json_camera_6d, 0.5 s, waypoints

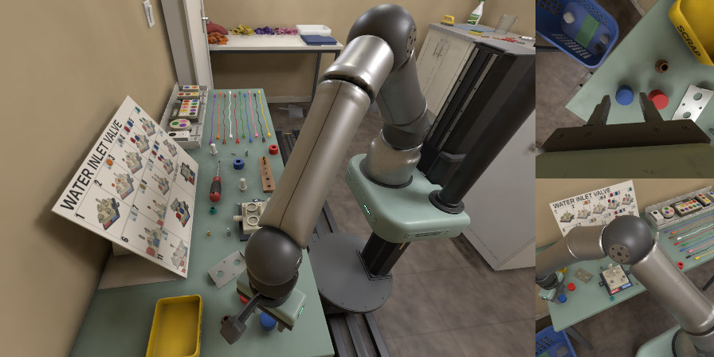R 2 267 480, -2 74 67, -84 -38 39, 50. Base. Camera 1379, 3 -74 -67
{"arm": {"position": [0.002, 0.267, 0.480], "rotation": [-0.544, 0.552, -0.631, -0.838, -0.381, 0.390], "gripper": 0.050}, "base": [0.000, 0.000, 0.000]}

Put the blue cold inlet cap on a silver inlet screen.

{"arm": {"position": [0.002, 0.281, 0.492], "rotation": [-0.544, 0.553, -0.631, -0.839, -0.380, 0.390], "gripper": 0.050}, "base": [0.000, 0.000, 0.000]}
